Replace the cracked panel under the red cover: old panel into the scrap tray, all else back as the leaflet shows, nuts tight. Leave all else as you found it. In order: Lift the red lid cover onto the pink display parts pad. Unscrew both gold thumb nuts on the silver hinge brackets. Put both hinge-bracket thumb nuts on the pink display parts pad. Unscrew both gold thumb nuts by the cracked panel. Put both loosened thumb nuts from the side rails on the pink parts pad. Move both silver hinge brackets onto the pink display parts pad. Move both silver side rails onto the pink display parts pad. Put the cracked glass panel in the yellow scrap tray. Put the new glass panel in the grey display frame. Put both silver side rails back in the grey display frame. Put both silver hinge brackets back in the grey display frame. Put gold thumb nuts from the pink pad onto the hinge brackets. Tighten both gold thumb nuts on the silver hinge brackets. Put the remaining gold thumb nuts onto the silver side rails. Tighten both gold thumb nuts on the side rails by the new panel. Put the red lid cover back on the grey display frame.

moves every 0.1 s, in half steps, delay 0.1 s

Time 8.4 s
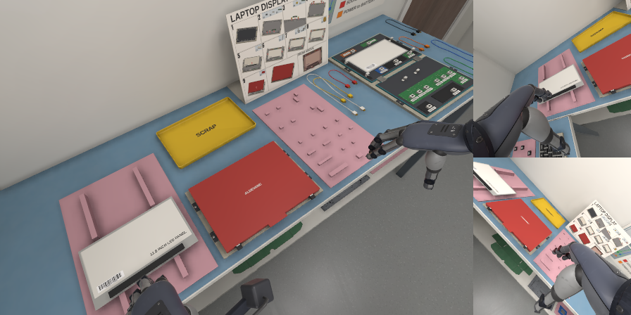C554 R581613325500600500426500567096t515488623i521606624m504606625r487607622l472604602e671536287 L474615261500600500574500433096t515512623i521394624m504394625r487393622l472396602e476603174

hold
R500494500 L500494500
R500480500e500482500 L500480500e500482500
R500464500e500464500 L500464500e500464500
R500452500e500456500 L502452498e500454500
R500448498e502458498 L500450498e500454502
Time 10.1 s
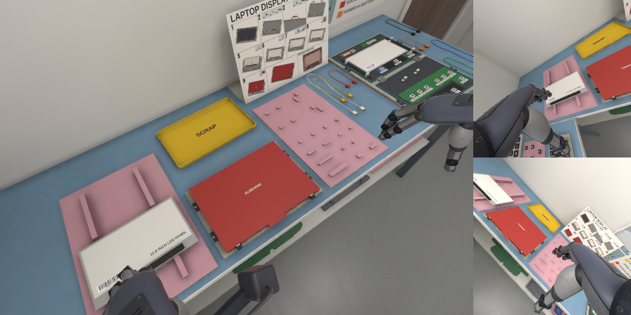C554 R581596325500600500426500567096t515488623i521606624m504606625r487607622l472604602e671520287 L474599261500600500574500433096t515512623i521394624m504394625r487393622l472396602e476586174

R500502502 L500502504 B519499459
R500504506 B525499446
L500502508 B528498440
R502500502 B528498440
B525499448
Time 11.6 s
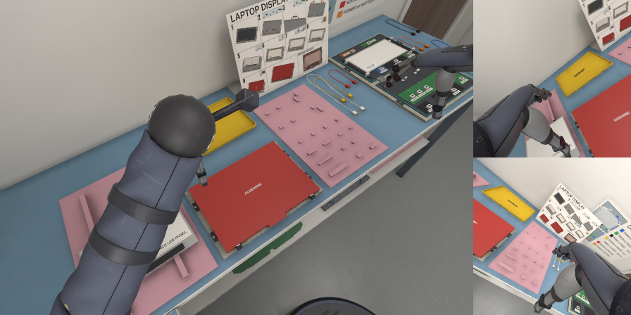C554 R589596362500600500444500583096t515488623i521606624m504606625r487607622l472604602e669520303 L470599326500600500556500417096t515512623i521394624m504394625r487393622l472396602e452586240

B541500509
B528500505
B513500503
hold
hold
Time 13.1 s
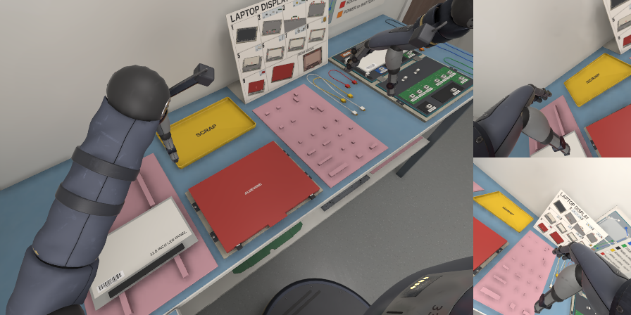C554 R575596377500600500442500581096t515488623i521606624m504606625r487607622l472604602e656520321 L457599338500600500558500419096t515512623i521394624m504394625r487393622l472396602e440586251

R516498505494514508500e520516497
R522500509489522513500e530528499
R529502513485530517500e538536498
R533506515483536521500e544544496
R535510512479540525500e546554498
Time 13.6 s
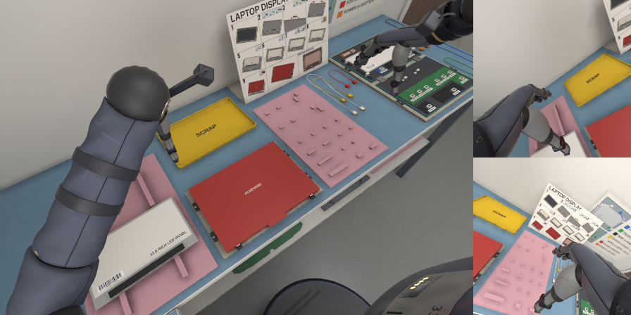C554 R579596379490599493456502590096t515488623i521606624m504606625r487607622l472604602e662526320 L457599338500600500558500419096t515512623i521394624m504394625r487393622l472396602e440586251

R533516511473542527500e548566500
R526522509467544530500e544576506
R516530505463546532500e539586512
R504538502459546530500e531594521
R488542497455542528500e519598529
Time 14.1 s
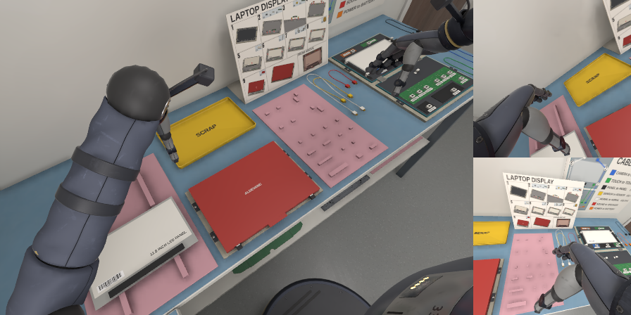C554 R585601381457588478492521598096t515488623i521606624m504606625r487607622l472604602e674545321 L457599337500600500558500419096t515512623i521394624m504394625r487393622l472396602e440586251

R470544491453538526500e502596540
R455544486451534522500e490594547
R441540481451528516500e477588555
R429534475452524510500
R423530472456520504500e451568564
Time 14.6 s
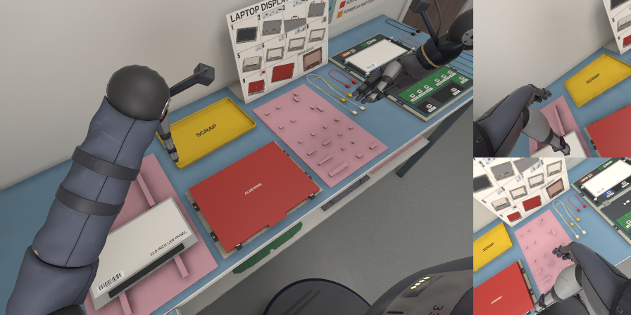C554 R575611377429561464515562577096t515488623i521606624m504606625r487607622l472604602e674570332 L457599338500600500558500419096t515512623i521394624m504394625r487393622l472396602e440586251

R418522468460516498500e441552565
R418514464466512492500e429534565
R424510461471510485500e425520562
R432506463477508483500e428508553
R440502467483508481500e430496547
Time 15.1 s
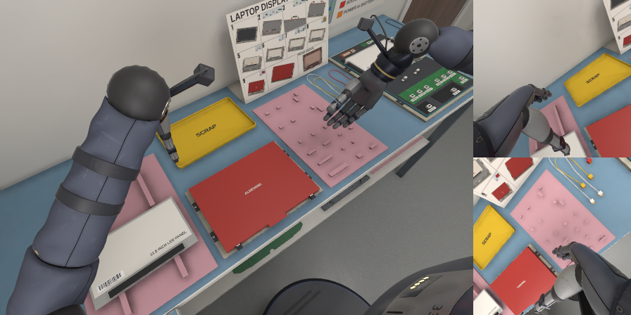C554 R553617368426550455528584547096t515488623i521606624m504606625r487607622l472604602e657583349 L457599338500600500558500419096t515512623i521394624m504394625r487393622l472396602e440586251

R449498470489508478500e432492541
R457496474495506478500e436484535
R467496477497506480500e447482526
R475496483499506484500e455480520
R481496489501504488500e467484514
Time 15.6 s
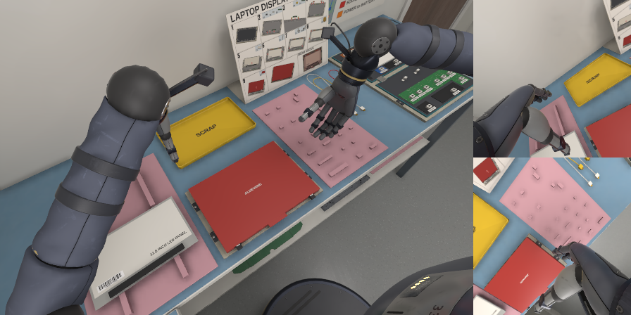C554 R541617361432558455545581537096t515488623i521606624m504606625r487607622l472604602e639580360 L457599338500600500558500419096t515512623i521394624m504394625r487393622l472396602e440586251

R488496493502502490500e474488511
Re486490505
R498500498500502498500
hold
hold
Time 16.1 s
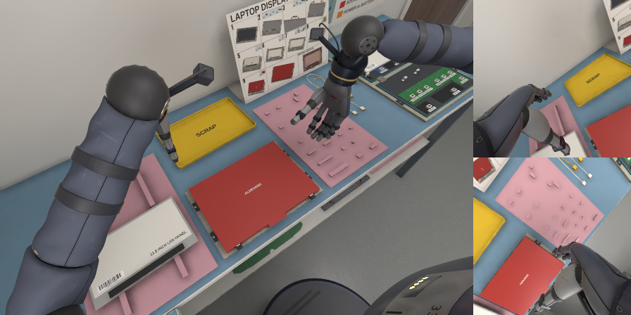C554 R537616359436564457554577536096t515488623i521606624m504606625r487607622l472604602e633577362 L457599338500600500558500419096t515512623i521394624m504394625r487393622l472396602e440586251

hold
R500502500 L504508492498484490500
R500504498 L509518484497468478500
R500506498 L515526477495456470500e500508498
R498508498 L517532471492448466500e493490488
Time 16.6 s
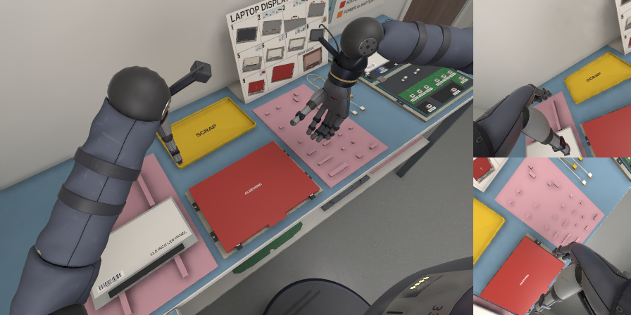C554 R537617359436564458554577535096t515488623i521606624m504606625r487607622l472604602e633577362 L458600336506600499565496424096t515512623i521394624m504394625r487393622l472396602e441588252

R498510498 L517534467492442462500e487474477
R498510498 L518534465494438458500e485466471
R500508498 L520536465494438458500e484476465
R500508500 L520536465492438458500e489494468
R498510500 L520536465492438458500
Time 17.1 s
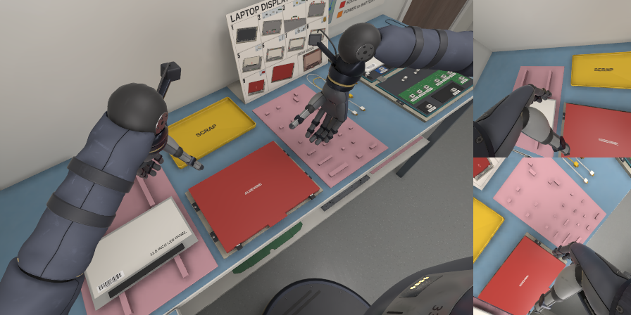C554 R537619358436564457554577535096t515488623i521606624m504606625r487607622l472604602e633578362 L464610327542590507588461472096t515512623i521394624m504394625r487393622l472396602e437582245

R498510500500498500500 L520538463492438458500
R498508498 L520540463492438458500
R498510496 L522540465492442460500
R496522494 L523546471494452466500
R494538494 L521554481495464476500
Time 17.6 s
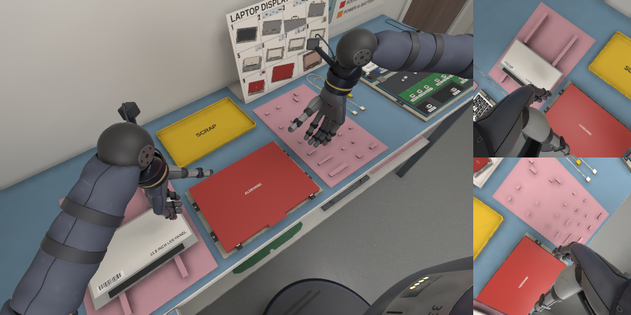C554 R536622358437564457553577536096t515488623i521606624m504606625r487607622l472604602e633579362 L471620318562571533567430523096t515512623i521394624m504394625r487393622l472396602e436591235

R488556493 L520566497497480486500
R486570491 L516574507
R488566493 L512564509
R492550496 L508550506
R496538496 L504538502
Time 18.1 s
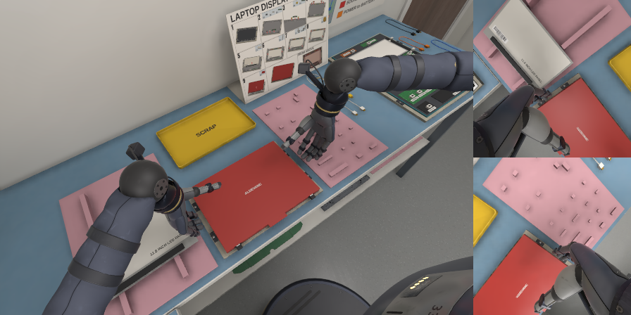C554 R533637356437564457553577536096t515488623i521606624m504606625r487607622l472604602e630585362 L476637318564564543553423535096t515512623i521394624m504394625r487393622l472396602e437600230

R498530496 L504530502
R492518492 L510520506
R486508491 L514510509
R483502489 L517502511
R483500489 L517498511
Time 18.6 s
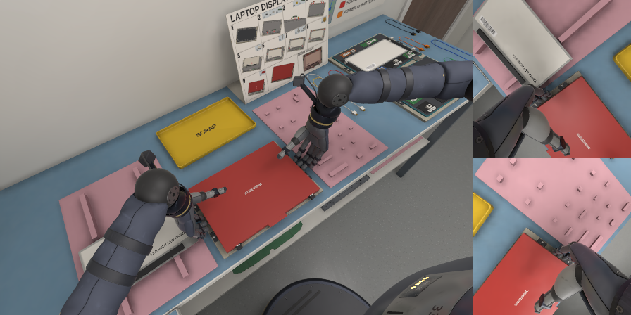C554 R531644354437564457553577536096t515488623i521606624m504607625r487607622l472604602e628589363 L479644319564564543553423535096t515512623i521394624m504394625r487393622l472396602e439604232

R481500487e482496505 L517498511500500500500
R479502485i500497501m500496501 L519500513
R481502487i500495502m500494502 L517502511i500505502m500506502
Ri500492503m500492503r500496501 Lm500508502r500503501
Ri500491504m501490503 Li500508503m500509503r500504501
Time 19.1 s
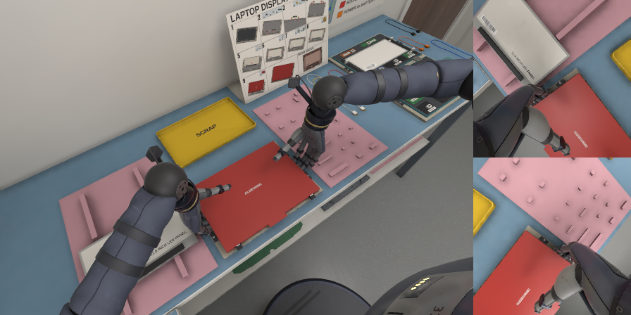C554 R529644353438567458555574537096t515488623i521612622m504613623r487610620l472604602e624588364 L481644321562566542555425537096t515512623i521389622m504388623r487390621l472396602e440604235

Ri500490504m501488503r500495502 L512502507504500494500i500509503m500511503r500505501
R485502489i500489504m501487503r500494502 Li500510504m500511503r500505502
Ri500489504m501487503 Li500510504m500512503
R483500487i501488504m501486503r500494502 L514498507i500511504m501513503r500505502
R483496487i501487504 L514496507i500512504m501514503
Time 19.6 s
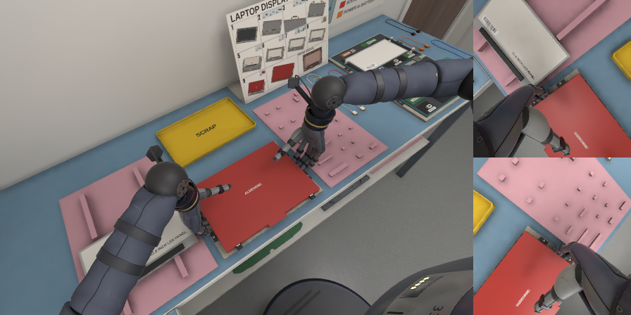C554 R530644353439567459556574537096t515488623i521610623m504611624r487609621l472604602e624587364 L480644321562567541555426538096t515512623i521391623m504389624r487391621l472396602e440604235

R483494487m501485504r500494502 L514494509r501505501
R483492487i500486505m500484504r500493502 L514490509i500512504m500515503r501506501
R483488487i500485505m500483504 L514488509i500513504
R483486489i500484505m500482503 L514486507m500517503r500506502
R485486489i500484505m501482503r501493502 L516486507i500514504
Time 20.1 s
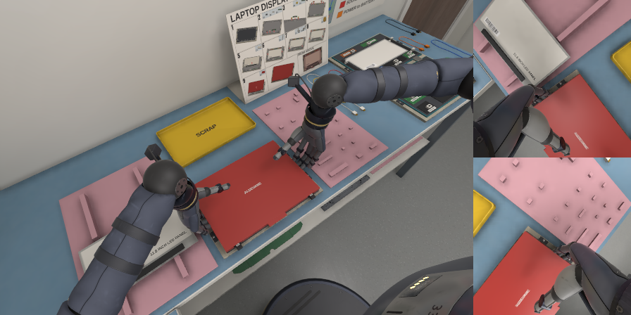C554 R529643353439567459556574537096t515488623i521608623m504610625r487607622l472604602e624587364 L480643320561567541555426538096t515512623i521392623m504390625r488393621l472396602e439603235

R487484489m501482502 L516484509m500517502
R489480488i500485504 L514480507i500514504m500517502
R490476490 L514476505i500514504m500517502
R490474490m500485502r500497500 L512476503
R492478490i499488503r499498500 L510478504m500516502
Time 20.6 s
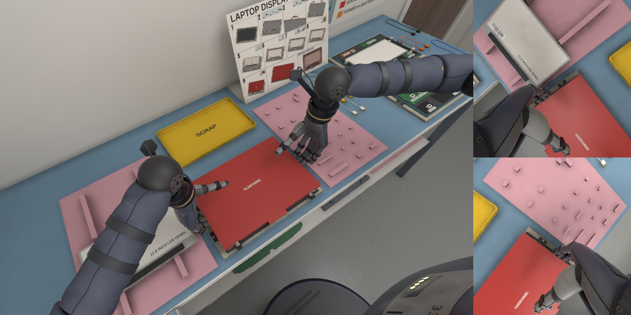C554 R530638354439567459556574537096t515488623i522604625m505605626r488603623l472604602e625585364 L479638320562567541555426538096t515512623i521394624m504393625r488395622l472396602e439602235

R492486490i499489503m499487502r499500500 Lr500502500
Ri499490503r499501500 L512494507r500501500
Ri499491502m500488501r500502499 Lr500499500
Rm500489501r500503499 Li500510503m500513502r500498500
Ri500493502m500490501r500503499 L514498507i500509503m500512502r500498499
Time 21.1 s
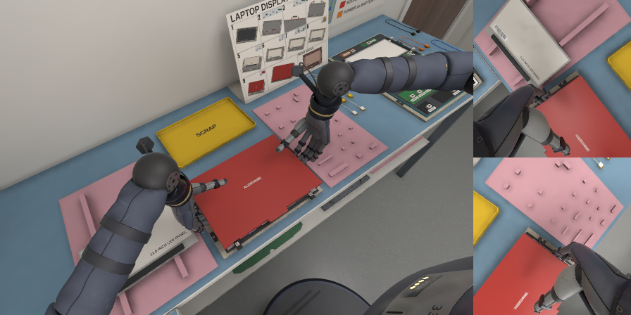C554 R531636354438567458556575537096t515488623i521602625m504603626r487604622l472604602e626585364 L479636320562567542555425538096t515512623i521396625m504395625r488396623l472396602e438600235

Ri500494502m500491501 Lr500498499
R492498492i500495501m501492501 L518498509
R512498505i500495501m501492501 L539498522i500508502m500511501
R537498522i500494502m501492501 L564498539i500507502r500499500
R562498539 L587498556i500506502m500510501
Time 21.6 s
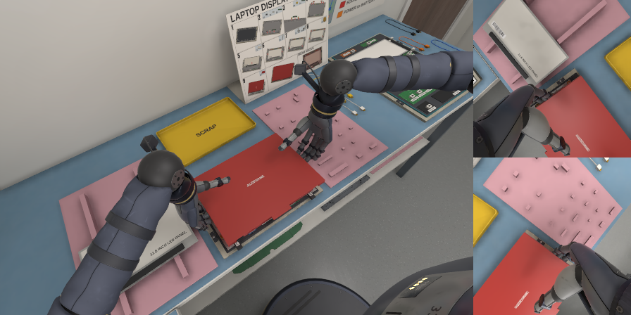C554 R532636355438567458555575537096t515488623i521605624m504606625r487606621l472604602e628584363 L481636321562566542555425537096t515512623i521397625m504396626r488394622l472396602e439601237

R578498550 L603498565i500505501m500509501
R587498556498500508500m500489502 L609498569i500504501m500508501
R589498556e576486462 L611496571506500496500m500508501
R589498556m500489502e568480463 L611496571i500505502
R589498558 L611496569
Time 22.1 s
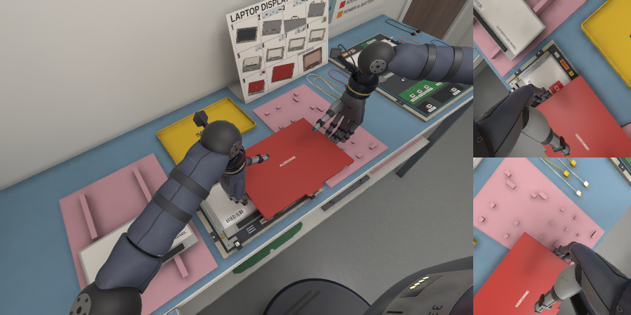C554 R558636372437566459555575537096t515488623i521606624m504607625r487607621l472604602e648582355 L507636338562566542555425537096t515512623i521395624m504394625r488393622l472396602e450604260

R589498558 L611496569m501510502
R591498558498498504500m500489502 L611496571506502496500e578490581
R591498558 L611498571
R589498558498498506500 L609496569m500511502e585476570
R585498556 L607496567504500496500i499507502e581454564
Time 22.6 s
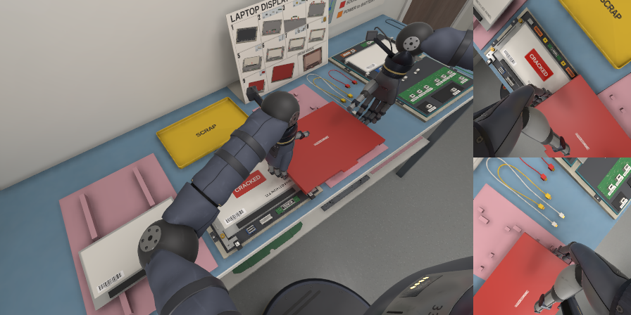C554 R585636390437566459554575538096t515488623i521605624m504606625r487607621l472604602e661579346 L534636356562566542555425536096t515512623i521393624m505393625r488393622l472396602e469601282

R578500552 L601498563e577436559
R556516535i500493502m501490502 L578512546506500496500i499508502e560456539
R529532519 L549528530e541490520
R506538504 L527536515
R492538496 L514536507m500512502
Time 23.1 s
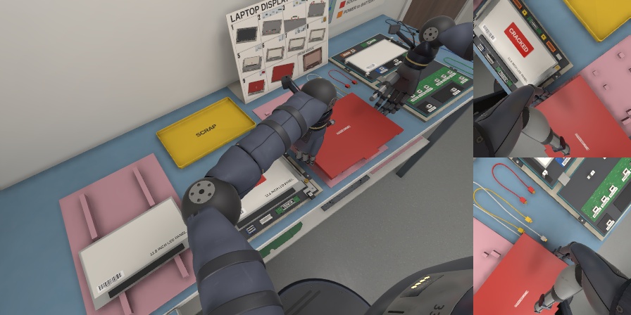C554 R603640402437565459554576538096t515488623i521604625m504605626r487607621l472604602e664579344 L552640368561566543556425536096t515512623i521394624m504393625r488393622l472396602e487591294

R488530493 L510528504
R492518494i500496501 L510516502504500496500
R496510498m500492501 L506506498i500508502
R500504500i500497501 L500502494i500509502
R504500502m500494501 L494500492i500510503
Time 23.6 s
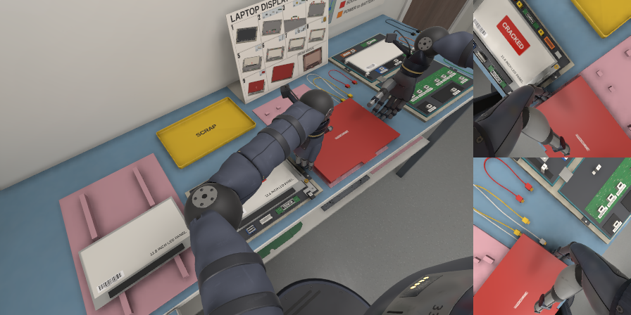C554 R604646402437565459553576538096t515488623i521601626m504603626r487607621l472604602e663580344 L552646367561566543556425536096t515512623i521397625m504396626r488393622l472396602e488594294

R506494506i500501500m500496501 L490496492m500507501
R508486506i500502499m500499500 L490486492m500503501
R506476506498500500500i500504499m500501500 L490476494500500496500m500498500
R504464504i500505499m500506499 L492466496498500496500i500492498m500492499
R500456502498500498500m500506499 L494460498i500490497m500491498e490466502
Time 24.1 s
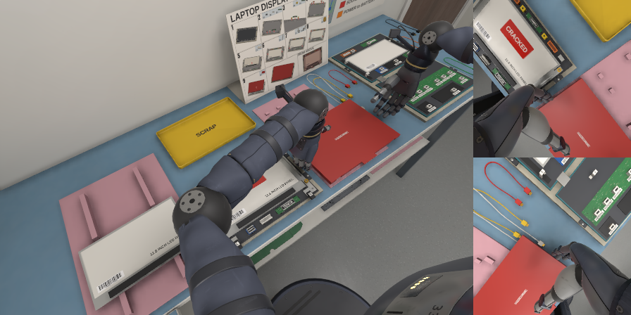C554 R606642404436564457553577537096t515488623i521603625m504600627r487607621l472604602e663580344 L549642365563564543554423535093t515512623i521405627m504402627r488393622l472396602e483594292

R500452500 L496454498i500490497e490448506
R500452500m500503499 L498452498
R500468498 L500466498
R500486498
R500498500
